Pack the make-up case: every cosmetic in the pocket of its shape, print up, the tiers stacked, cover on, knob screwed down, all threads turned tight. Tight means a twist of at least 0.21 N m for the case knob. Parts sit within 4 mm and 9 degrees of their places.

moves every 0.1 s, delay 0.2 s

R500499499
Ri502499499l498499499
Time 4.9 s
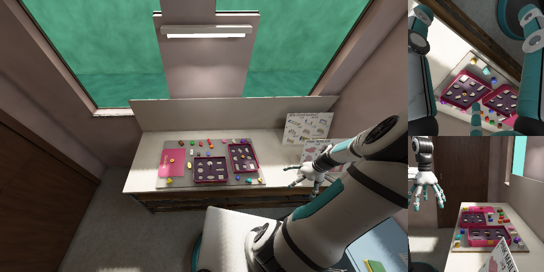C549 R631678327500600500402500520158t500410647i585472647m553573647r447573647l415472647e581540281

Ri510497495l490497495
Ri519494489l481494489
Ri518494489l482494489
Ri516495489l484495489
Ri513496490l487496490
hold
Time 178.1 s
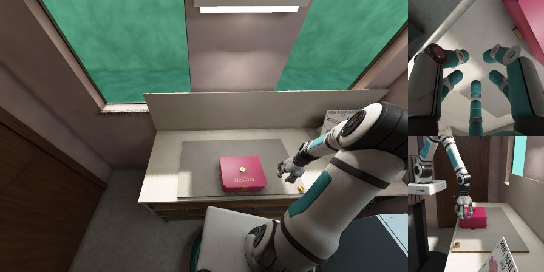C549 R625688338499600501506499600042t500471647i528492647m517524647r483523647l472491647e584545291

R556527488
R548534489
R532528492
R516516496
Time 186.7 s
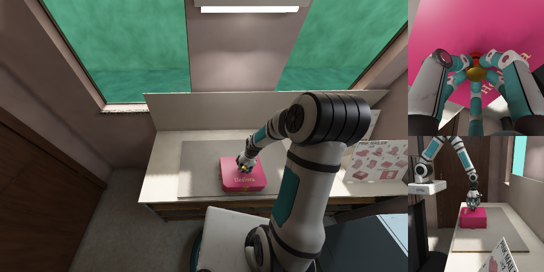C549 R560691353500600500470500405026t500479646i520494647m512517647r488517647l479494647e554542299

hold
hold
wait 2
R501499499500507500500t500509496i487502494m492490494r508490494l514503493
R501499499500521500500t500510494i485503492m490488492r509488492l516504491
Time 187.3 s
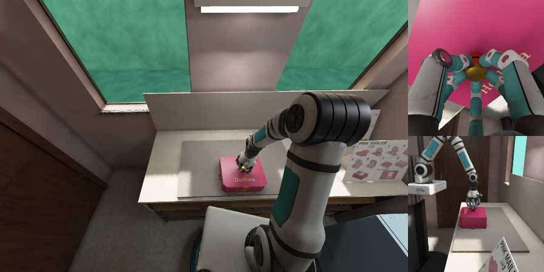C549 R560691353500600500470500405025t500479646i520494647m512517646r488516647l480493647e554542299

R501500500501531500500
R501500499501535500500
R501499499500536500500t500510495i485503492l516503492
R502499500500536500500
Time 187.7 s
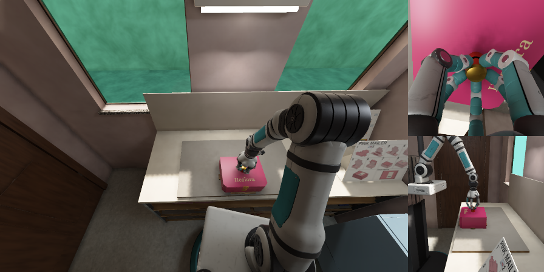C549 R560691353500600500440500420025t500480646i520494646m512517646r488516646l480494646e554542299

R502499499500535500500
R501499499500535500500
R501500499500536500500
R501500499501536500500
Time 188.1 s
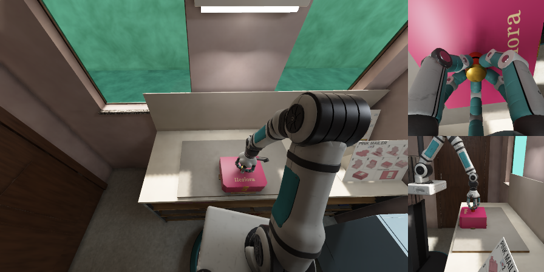C549 R560691353500600500405500470025t500480646i520494646m512517646r488516646l480494646e554542299

R501499499501535500500
R501499499500535500500
R501500499500535500500
R501500499500535500500
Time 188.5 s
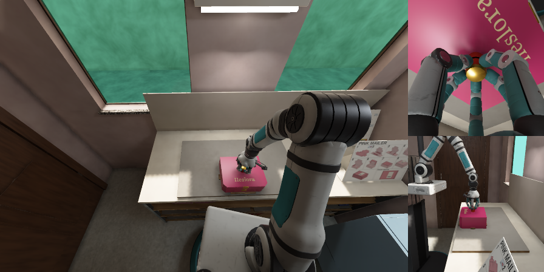C549 R560691353500600500403500524025t500479646i520494646m512516646r488516646l480494646e554542299

R501499499500536500500
R501499499500536500500
R501500499500535500500
R501500499500535500500
